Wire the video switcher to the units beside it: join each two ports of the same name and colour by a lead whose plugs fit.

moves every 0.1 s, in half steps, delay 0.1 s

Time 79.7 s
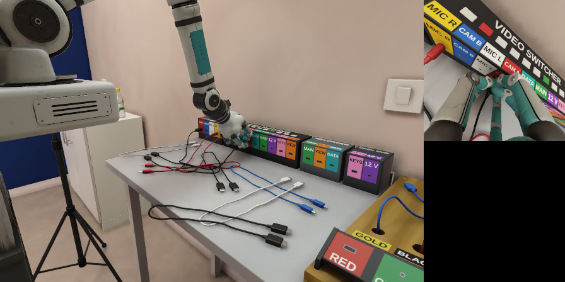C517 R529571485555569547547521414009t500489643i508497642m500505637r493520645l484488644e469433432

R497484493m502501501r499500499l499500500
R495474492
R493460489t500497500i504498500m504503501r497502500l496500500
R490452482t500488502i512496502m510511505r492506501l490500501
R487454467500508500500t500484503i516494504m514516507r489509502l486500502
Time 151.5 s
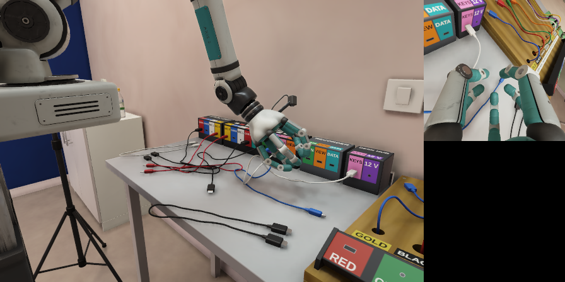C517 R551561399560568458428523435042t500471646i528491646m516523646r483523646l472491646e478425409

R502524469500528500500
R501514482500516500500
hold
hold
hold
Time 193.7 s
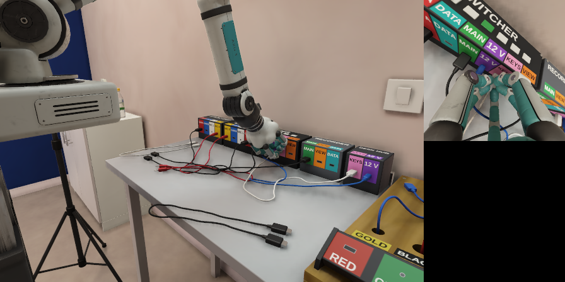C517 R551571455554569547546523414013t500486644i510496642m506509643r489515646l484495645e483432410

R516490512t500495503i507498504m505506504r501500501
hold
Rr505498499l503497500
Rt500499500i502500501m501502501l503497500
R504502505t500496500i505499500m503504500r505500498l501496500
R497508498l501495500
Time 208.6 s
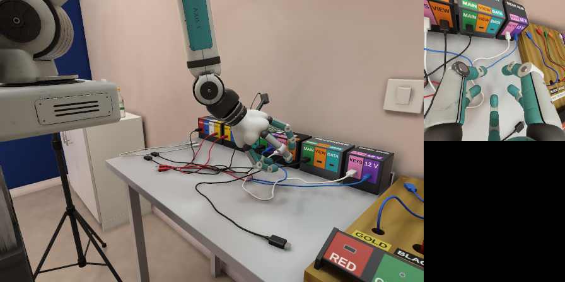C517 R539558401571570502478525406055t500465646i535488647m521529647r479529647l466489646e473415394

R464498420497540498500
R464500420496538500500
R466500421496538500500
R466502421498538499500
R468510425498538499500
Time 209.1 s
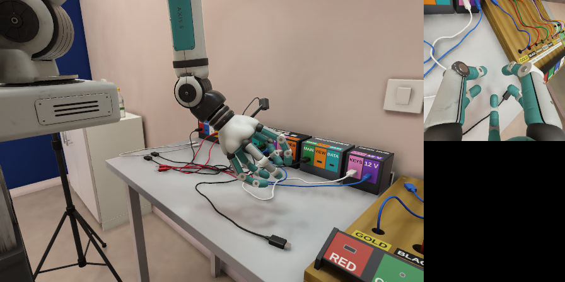C517 R530559379568569476447524419055t500465646i535488647m521529647r479529647l466489646e473414391

R471522431497536501500
R478526447496530500500
R486524466498522499500
R491514483
hold
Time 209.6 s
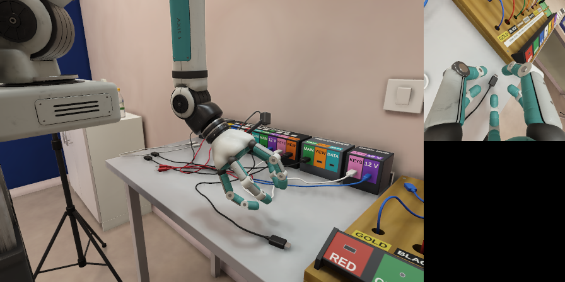C517 R525564367560569460430523433055t500465646i535488647m521529647r479529647l466489646e479420390

hold
hold
R507504485498502499500
R514510469498504499500
R519524458500506500500
R521534454500506500500
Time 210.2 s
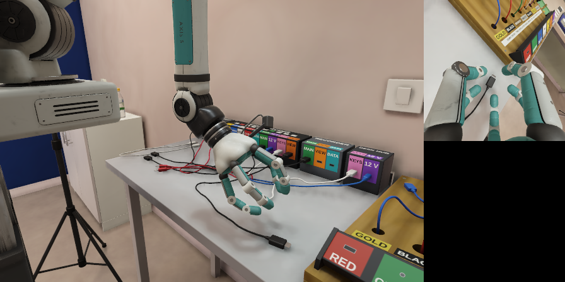C517 R527566362560568458428522434055t500465646i535488647m521529647r479529647l466489646e482423387

R515546467
R505552484
R499544497
R497530501
R497514501
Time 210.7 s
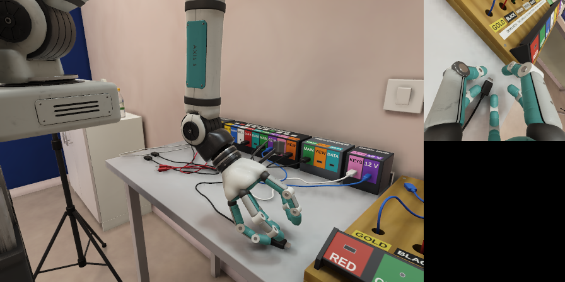C517 R530578357559568457427522435055t500465646i534488647m521528647r479529647l466489646e491434384

R497506498t500501500i498501500m498498500r501499500l501501500
R496502500t500505500i494502500m496496500r503496500l504502500
R495504501t500508500i491503500m495493500r505494500l507503500
R495506501t500510500i489504499m494491499r506492500l509504500
R496506502t500511500i489504499m493490499r506491500l510504500
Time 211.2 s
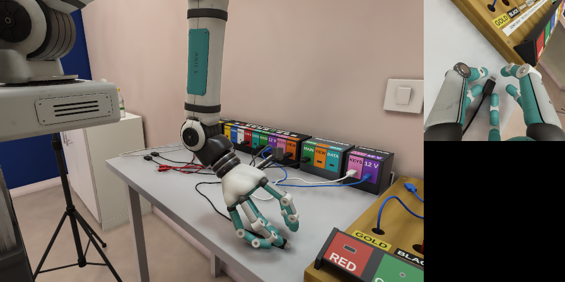C517 R529580357559568457427522435043t500470646i528491647m517524647r483524646l471490646e492436384

R496504502t500511500i489504500m493491500r499500500l498500500
R495502501t500500499i498501499m499499499r500497498l501502499
Rt500500498i497501497m498498497r502493497l505504497
Rt500501497i495501495m497496495r504490496l508505496
Rr504491496l508505496
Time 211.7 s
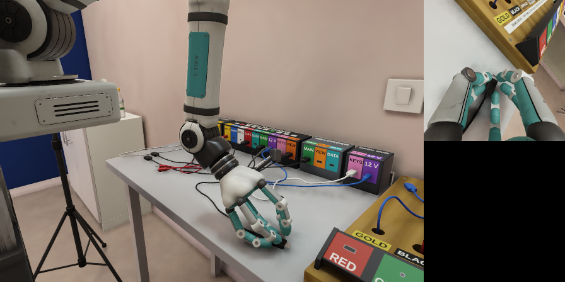C517 R529581358559568457427522435028t500478645i518494645m511516645r488521646l477490646e492436385

Ri497501498
hold
Rm501500500
Rm500501500
hold
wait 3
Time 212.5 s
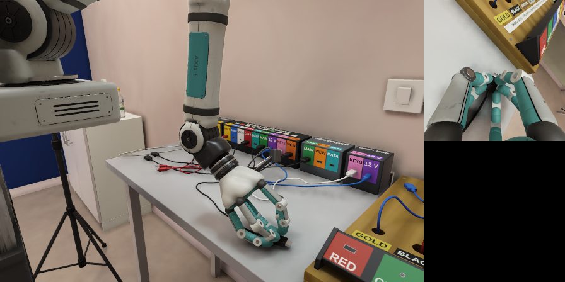C517 R529581358559568457427522435022t500481643i514495642m509513642r491520644l480489644e492436385

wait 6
R498482499
R498464499
R497442501500492500500
R499428502500482500500
R504424512500472500500
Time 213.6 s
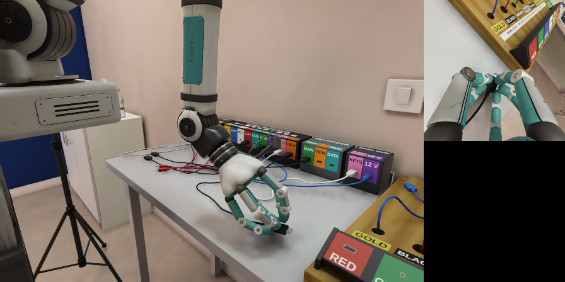C517 R529570358562568461431522431022t500481643i514495642m509513642r491520644l481489644e485426383

R512432523500466500500
R523452544500464500500
R530474558500464500500
R537488567500464500500
R539496568500462500500
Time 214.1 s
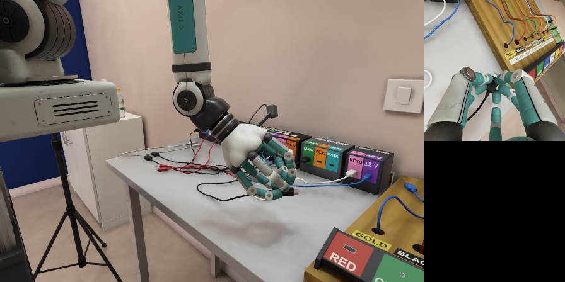C517 R535559371571568482456522413022t500481643i514495642m509513642r491520644l481489644e476416382

R539498568500462500500
R537500567501464498500
R537500567503464499500
R537500567502462501500
R537498567500462500500
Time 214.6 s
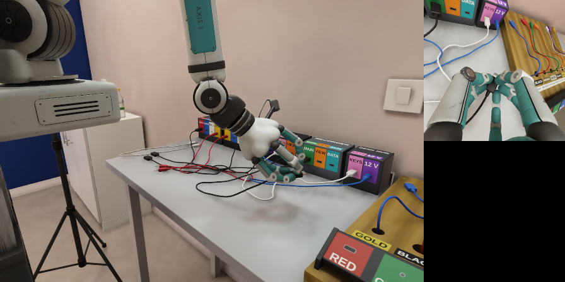C517 R546559390573568506488522403022t500481643i514495642m509513642r491520644l481489644e477418384

R537498567500462500500
R537498567502462501500
R537500567502464501500
R538504565502464501500
R541508564501462498500
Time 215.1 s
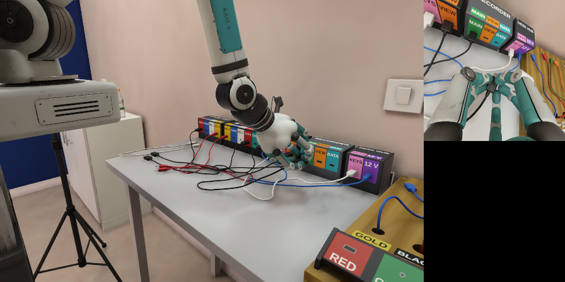C517 R556560409566569530521522405022t500481643i514495642m509513642r491520644l481489644e481421387

R544516559501462498500
R547526554502466501500
R545538546502474501500
R542542539500484500500
R532536531
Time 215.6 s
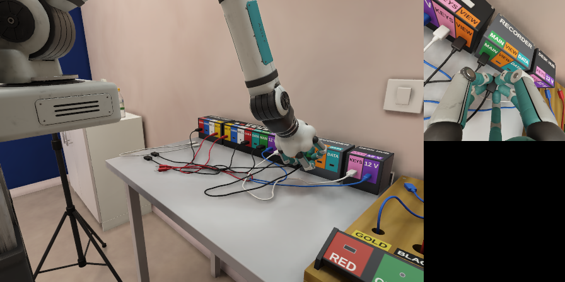C517 R568569423556569546545522413022t500481643i514495642m509513642r491520644l481489644e490433389

R524524522
R510510511
R502502501
hold
hold
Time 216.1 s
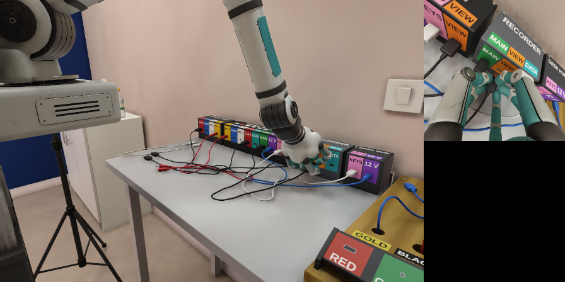C517 R572572426556569547545522414022t500481643i514495642m509513642r491520644l481489644e492437391

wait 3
R503494507502502504500
R508492510502504508500
R510494511
R506496509
R504496505
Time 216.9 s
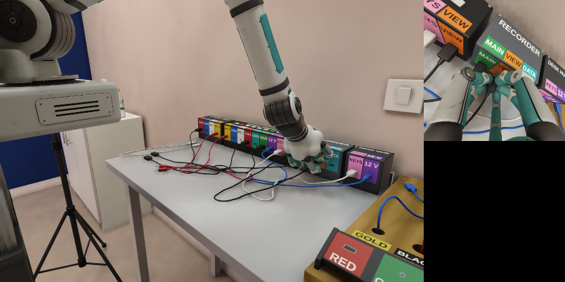C517 R574571428554570546543524413022t500481643i514495642m509513642r491520644l481489644e492437392

R502496504
R504498505
R504500505
R505500503
hold
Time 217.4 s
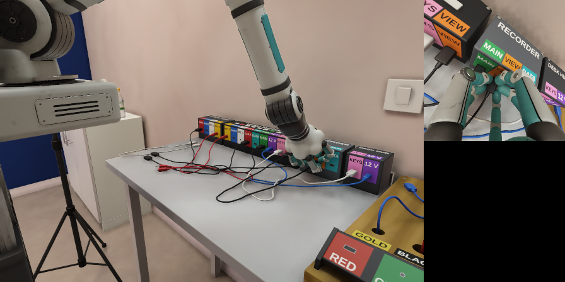C517 R575571429554571546543524413022t500481643i514495642m509513642r491520644l480489644e492438392

Rl504506498
hold
hold
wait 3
Rt500505497i493502495m496493496r505487493l512508493
Rt500512493i483505489m490486489r510479486l521512486
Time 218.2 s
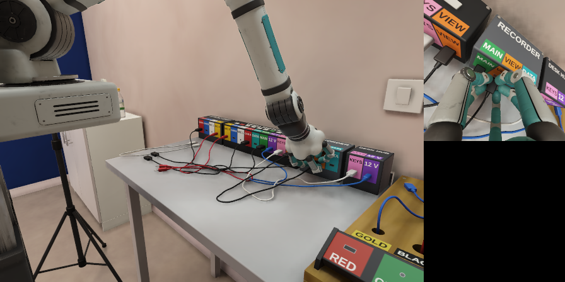C517 R575572429554571546543524413022t500481643i514495642m509513642r491520644l480489644e492438392

Rt500513492i482506488m489484488r512477484l523513484
R505498503i488505491m493489491l520513486
R509498505t500502499i497503497m497496497r503484492l511512492
R511500509t500495503i505500503m501502503r498491498l503509498
R513500513t500489505i513498507m505509506r493499502l495506502
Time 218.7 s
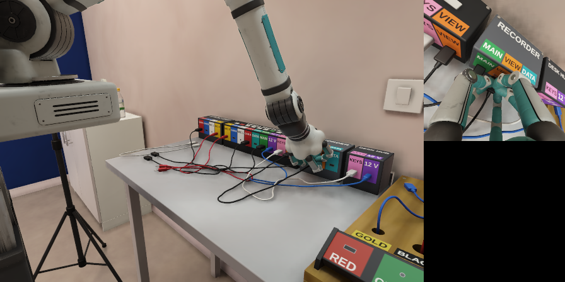C517 R575571429554571546543524413010t500487640i507496637m505507638r495518642l485488642e493438393

R517500515t500489505i514497507m507510507r492500503l493504503
R517498515t500496502i506499503m503504503r497495500l501505500
R517500515t500509495i498502498m493491493r507484491l515509491
Rt500519489i489504491m486480483r515475482l527512482
Rt500515491i491504494m488483486
